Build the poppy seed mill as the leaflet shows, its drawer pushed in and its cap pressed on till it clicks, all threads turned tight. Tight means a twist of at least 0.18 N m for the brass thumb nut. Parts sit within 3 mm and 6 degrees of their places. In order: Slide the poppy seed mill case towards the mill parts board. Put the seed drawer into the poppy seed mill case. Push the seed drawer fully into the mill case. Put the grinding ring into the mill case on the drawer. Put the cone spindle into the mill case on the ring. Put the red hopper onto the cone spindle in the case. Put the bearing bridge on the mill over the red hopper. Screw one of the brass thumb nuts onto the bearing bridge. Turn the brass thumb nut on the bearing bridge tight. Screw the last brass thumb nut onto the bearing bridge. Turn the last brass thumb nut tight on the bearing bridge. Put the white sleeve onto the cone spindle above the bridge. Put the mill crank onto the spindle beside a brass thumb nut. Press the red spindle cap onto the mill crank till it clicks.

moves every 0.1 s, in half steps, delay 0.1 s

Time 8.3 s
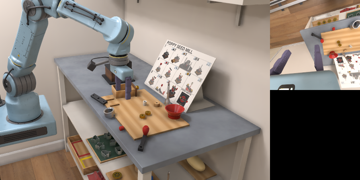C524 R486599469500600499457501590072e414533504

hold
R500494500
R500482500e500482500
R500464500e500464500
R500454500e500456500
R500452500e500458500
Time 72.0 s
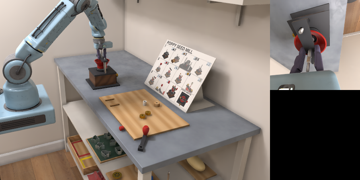C524 R450624638502600500409502459026e436533568

R501500496500502500507
hold
hold
hold
hold
R498496500
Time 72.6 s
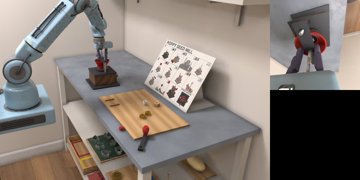C524 R451624638502600500408502460033e436533568

R498486498
R504464487
R515446474500502500500
R535452443500506500500
R555468412500510500500
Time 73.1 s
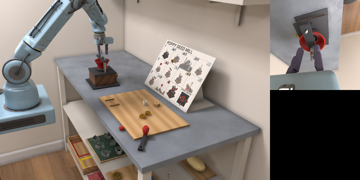C524 R453615633502600500408502461033e434529564

R567492395500512502500
R569510389500514502500
R569522390500516500500e514500432
R567528391500516500500
R567534391500516502500
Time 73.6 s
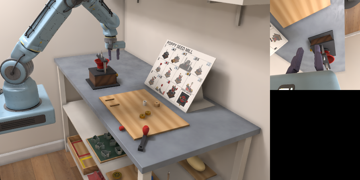C524 R471616604502600500404502473033e434525545

R567538393500516500500
R565540395500518500500
R567542395498518500500
R567546395500518500500e529534446
R567548393500518500500e531538442
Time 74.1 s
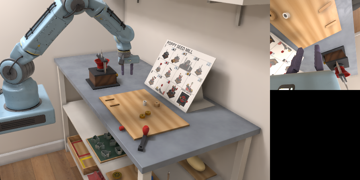C524 R490627575501600500401501489033e440530530

R565550393500516500500e531542446
R564552399500514500500e532546450
R564554399500514500500
R559552408500512500500
R548550421500508498500
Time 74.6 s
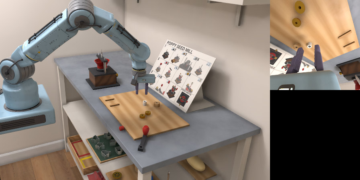C524 R508641547500600500400500504033e449542515

R535544443500504498500
R518530469
R509520489
R504510498
hold
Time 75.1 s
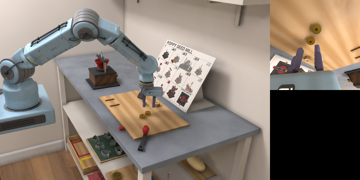C524 R515650537501600500400501507033e455551509

hold
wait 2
R498510500498502500500
R496522499
R498534498
R500538498
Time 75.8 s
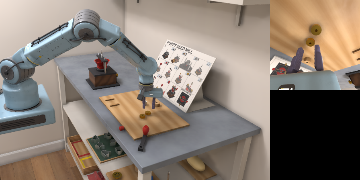C524 R515652537501600499400501507033e455552510

R500530500
R500518500
R500508500
R502504500
R502500500
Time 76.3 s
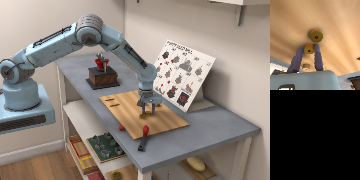C524 R515659536501600499400501507033e458556510

R500500500498500502467
hold
R502500500500500500500
hold
R500500500
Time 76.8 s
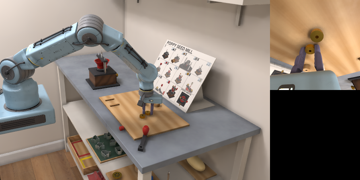C524 R515659536500600499400500507025e458557510

hold
hold
hold
R500486502
R495472509
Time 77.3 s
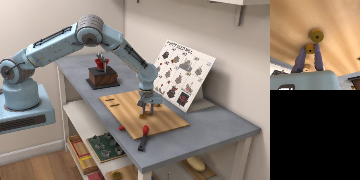C524 R515659536500600499400500507024e458557510

R480454531500492500500e481466506
R463444559500480500500
R448440583500466500500
R438440601500454500500
R434442603500446500500
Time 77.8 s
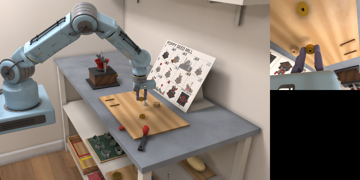C524 R505645551501600499401501488024e452546515

R435444605500440502500
R433446609500436502500e478466537
R433450605500436500500
R433450605500434500500
R431448611500432500500
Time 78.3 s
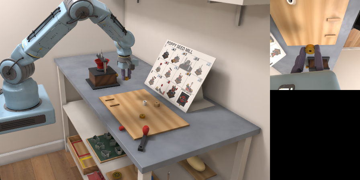C524 R487630580501600499424500435024e445535526

R433452609500436502500
R433454607500438502500
R433456607500444500500e494496551
R435460605500452500500
R445470590500464500500
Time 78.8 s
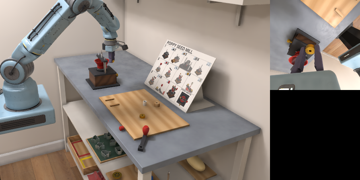C524 R468618610502600499473499404024e441530541

R455480572500474502500
R470490548500486502500
R483500526
R493502511502500500500
hold
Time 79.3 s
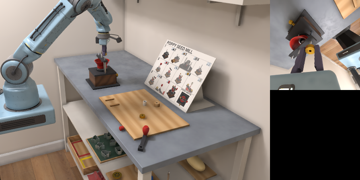C524 R458614624501600499489499401024e440531552

R500500500
hold
hold
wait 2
R502506500
R502512500
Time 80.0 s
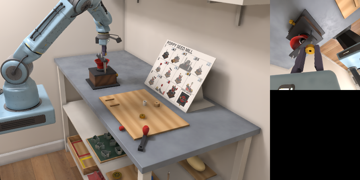C524 R458614624501600500489500401024e440531552

R500516500498500498500
R500518500
R500516500
R500516500
R500512500
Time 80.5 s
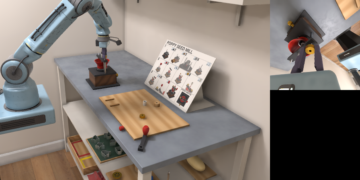C524 R459618624502600499489499401024e441533553

R500508500
R500504500
hold
hold
R496504501500538500500
R492504503500576498500e487490512
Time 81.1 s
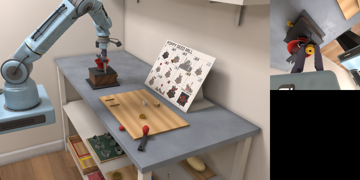C524 R458620624502600499485499401024e442533554

R493504505500592498500
R493504507500598500500
R493504509500604500500
R495504511500604500500
R497504510500608500500
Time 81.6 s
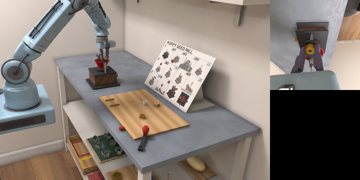C524 R456620626501600498413500451024e437530558

R500504512500606498500e483494522
R503504512500610498500
R505504511502610500500
R507504511502614498500
R511504509500612498500
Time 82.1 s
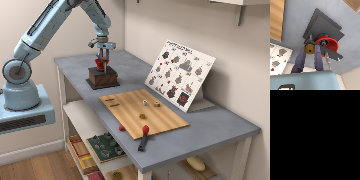C524 R456620629500600499413501549024e431527564

R513504506500612500500
R515504504500614500500e484498520
R514504502500612498500e486498518
R514504500500612498500
R514504496502612498500
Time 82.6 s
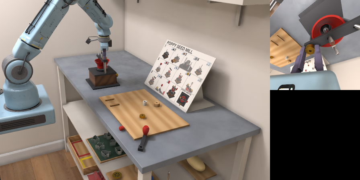C524 R458620630500600500500500600024e425526570

R513504494502610498500
R513504492500614498500
R511504491500612498500
R509504489502612498500
R506504487502612498500e479496513
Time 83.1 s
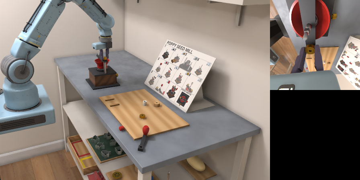C524 R461620629501600500587499550024e419524576

R504504487502612498500e479496513
R502504486502614498500e474494517
R500504488499608496500e472496520
R498504488500596498500
R499504492500566498500
